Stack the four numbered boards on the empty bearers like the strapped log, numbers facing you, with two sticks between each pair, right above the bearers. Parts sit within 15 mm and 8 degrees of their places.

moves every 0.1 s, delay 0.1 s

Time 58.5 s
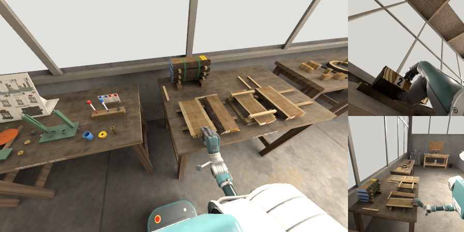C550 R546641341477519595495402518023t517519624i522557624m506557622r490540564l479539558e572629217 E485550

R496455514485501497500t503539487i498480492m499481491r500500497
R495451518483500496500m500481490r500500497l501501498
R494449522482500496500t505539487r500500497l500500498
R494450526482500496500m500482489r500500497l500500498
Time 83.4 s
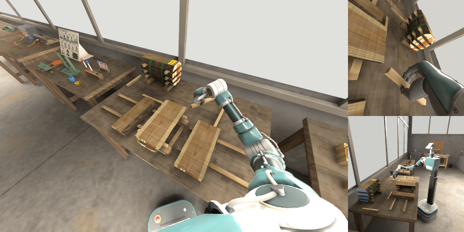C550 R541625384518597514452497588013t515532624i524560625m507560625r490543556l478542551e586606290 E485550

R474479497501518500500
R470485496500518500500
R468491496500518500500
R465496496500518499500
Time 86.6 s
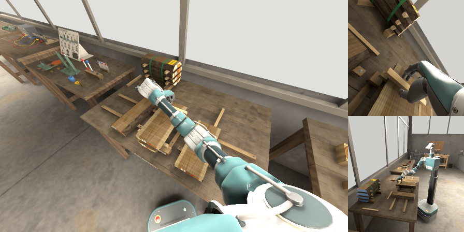C550 R492626376521597492545497589033t515523624i524570625m507571625r490540559l478540553e529606303 E485550

R498486499m499501500r500501504l500500504
R499487499500499500500
R502489499500498500500r500500502l500499502
R510490499500495501500r500500502l500500501
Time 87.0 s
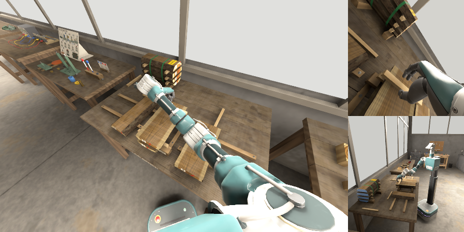C550 R491621376521597493545497589035t515521624i524572625m506572625r490541564l478539558e528604305 E485550

R517491499500491501500e524503502
R526495498499487502500r500500501
R533499498499484503500
R537504497499483503500
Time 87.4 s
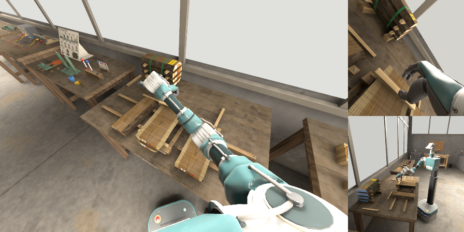C550 R499618377520598495533498594036t515521624i524572625m506572625r490541566l478539559e538606305 E485550

R538508497499482503500
R538511497499481503500
R538513498499482503500
R538513498499482503500
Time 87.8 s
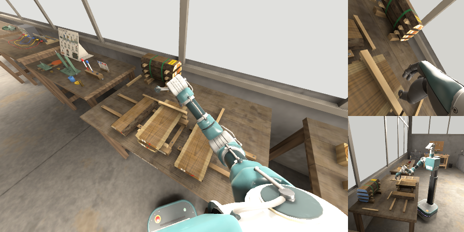C550 R515621377516599499506500600036t515521624i524572625m506572625r490541566l478539559e558611299 E485550

R538513497499482503500
R538513497499482503500
R538513498499482503500
R538513498499482503500
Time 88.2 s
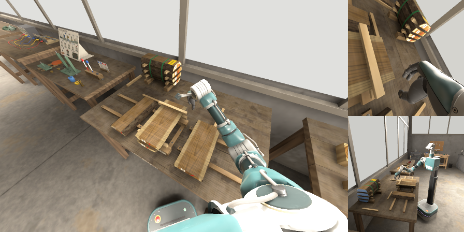C550 R532627377512599501479501598036t515521624i524572625m506572625r490541566l478539559e576612291 E485550

R538513498499482503500
R538513498499482503500
R538513497499481503500
R538513497499481503500
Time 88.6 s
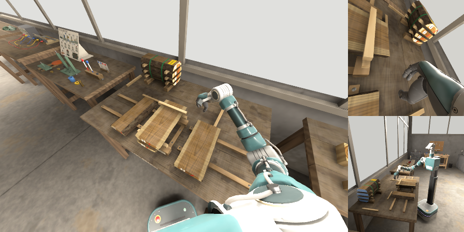C550 R548633377507600503453501588036t515521624i524572625m506572625r490541566l478539559e590608283 E485550

R539513498499482503500
R539513498499482503500
R537513498499482503500
R534513498499483502500
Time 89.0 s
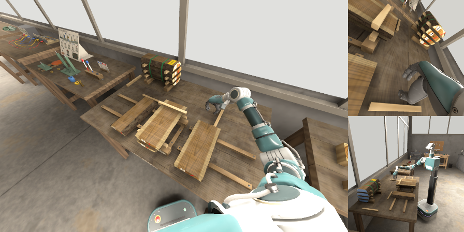C550 R565639377501600503430499572036t515521624i524572625m506572625r490541566l478539559e597603281 E485550

R530514498499485502500
R522513498500489501500
R514511498500492501500
R507508498
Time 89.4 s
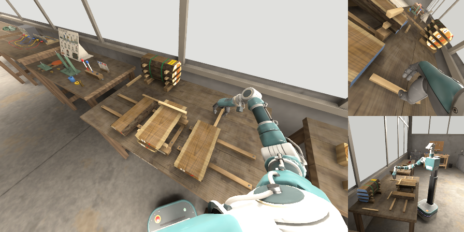C550 R578645377497600502417496555036t515521624i524572625m506572625r490541566l478539559e597600284 E485550

R502506498
R500503499500499499500
hold
hold
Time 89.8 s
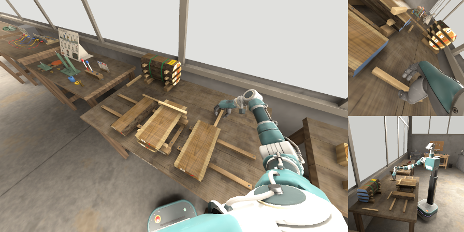C550 R580648377497600502414496551036t515521624i524572625m506572625r490541566l478539559e596600285 E485550

hold
R498507498t500505500i499495500m500494500
R497515498t500511500i500490500m500489500
R497516499t499512500i500489500m500488500
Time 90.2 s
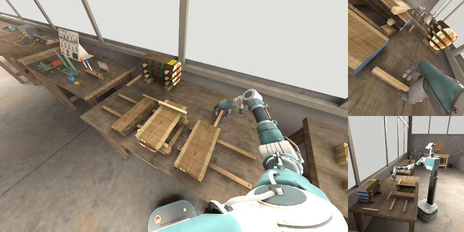C550 R580649377497600502414496551033t516523624i524570625m506571625r490541566l478539559e596600286 E485550

R498512499t499511500i500490500m500494500
R499507499t500501500i500495500m500494500
R500504498t501504498i499499499m500497498
R500503498t502511496i498496498m500495497r500500498l501500498
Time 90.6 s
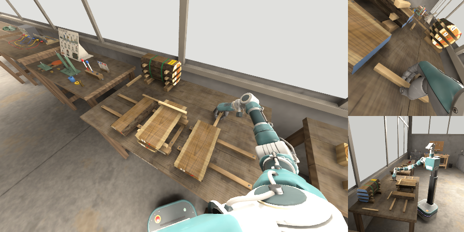C550 R579655377497600502414496551015t515531625i524561626m506561626r490541566l478539559e594602286 E485550

Rt502518494i498493497m500493496r500500497
Rt502519494i499492497m500492496r500500497l501501497
R499500499m499491496r500500497
R498496499r500500497l500500498
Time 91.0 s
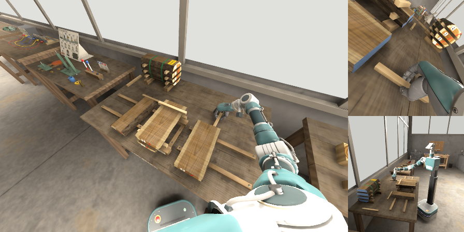C550 R580655378497600502414497551013t515532624i523560625m507560625r490541563l479540557e594602287 E485550

R499489498m499492497r500500497l500500498
R500477498r500500497l500500498
R500468498
R499466499t502517494m500491496r500501497l500501498
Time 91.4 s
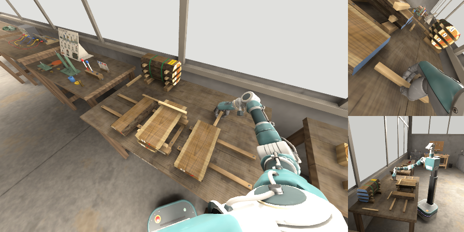C550 R580651377497600501414497551013t515533624i524561625m506560625r490541560l479540554e595601285 E485550

R499468499
R499474499
R499483499r499501499l500501499
R499491498
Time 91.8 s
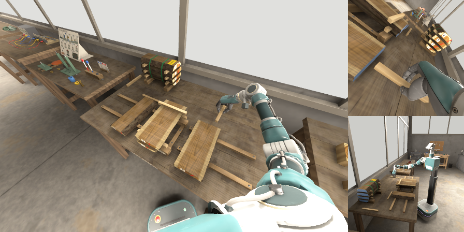C550 R580638377497600502414497551013t515533624i524561625m506560625r490541557l478541552e598597286 E485550

hold
hold
hold
B500502498
B500508490
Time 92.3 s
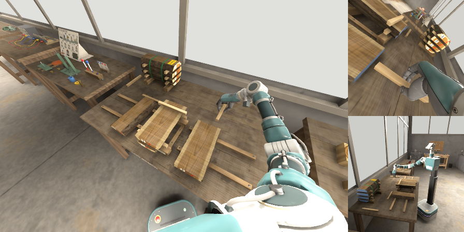C550 R579636377497600502414497551013t515533624i524561625m506560625r490542556l478542551e599597286 E485550

R499499499 B501518478
B502529466
B502539456
B503547448
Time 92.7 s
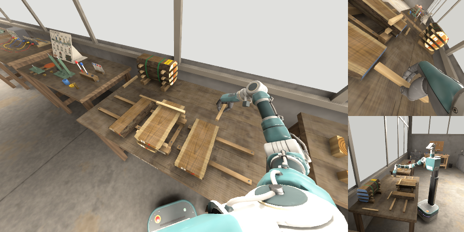C550 R579636377497600501414497551013t515533624i524561625m506560625r490542556l478542551e598597285 E485550

B504553440
B505558433
B506562427
B506565424
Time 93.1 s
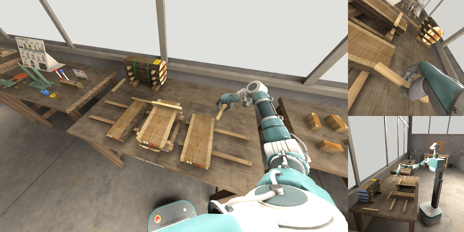C550 R579636377497600502414497551013t515533624i524561625m506560625r490542556l478542551e598597286 E485550

B507567422
B507567422
B506565424
B506562428
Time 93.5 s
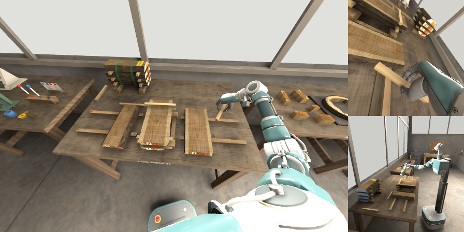C550 R579636377497600502414497551013t515533624i524561625m506560625r490542556l478542551e598597287 E485550

B505558433
B504552439
B503545447
B503538456
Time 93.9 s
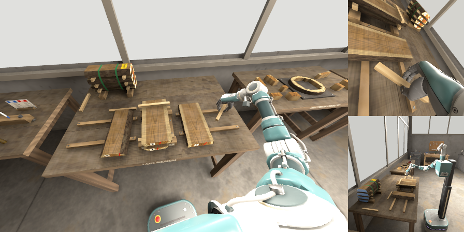C550 R580636378497600502414497551013t515533624i524561625m506560625r490542556l478542551e599597286 E485550

B502529467
B501519478
B500509489
hold
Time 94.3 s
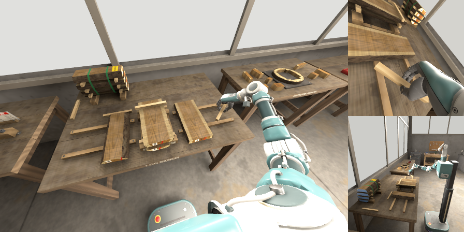C550 R580636378497600502414497551013t515533624i524561625m506560625r490542556l478542551e599597286 E485550

hold
hold
hold
hold
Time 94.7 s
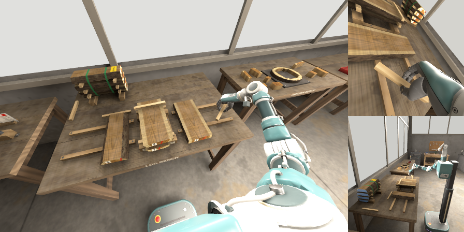C550 R580636377497600501414496551013t515533624i524561625m506560625r490542556l478542551e598597286 E485550

hold
hold
R499499498
R494498496500501500500
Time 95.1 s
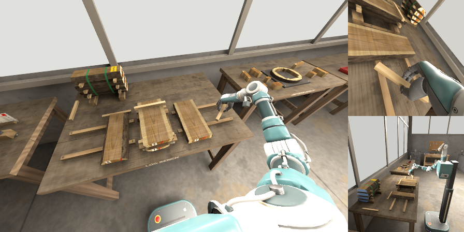C550 R580636377497600502414497551013t515533624i524561625m506560625r490542556l478542551e599597286 E485550

R488497493500502500500
R478496489500504500500
R469495484500506500500
R460494479501508500500
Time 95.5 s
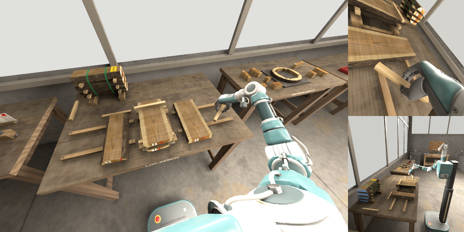C550 R575635375497600501416497554013t515533624i524561625m506560625r490542556l478542551e600598283 E485550

R454492477501509500500
R450491475500510501500
R450491475500510501500
R451490476500510500500
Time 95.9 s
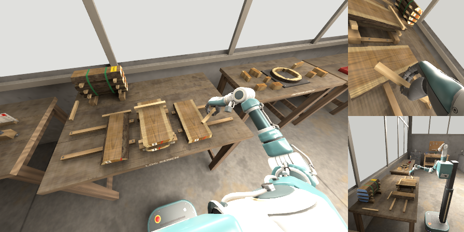C550 R556632365498600502424497565013t515533624i524561625m506560625r490542556l478542551e602603275 E485550

R451488476500510500500
R451487475500510501500
R451486476500510501500e481516504
R452486476500510501500e476517509
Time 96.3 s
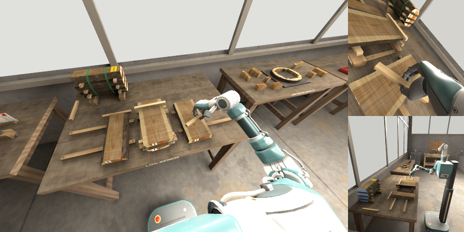C550 R535627354498600503435497575013t515533624i524561625m506560625r490542556l478542551e598608273 E485550

R451486476500510501500e473516512
R452488476500510500500e468516514
R451490475500510500500
R451494475500510500500
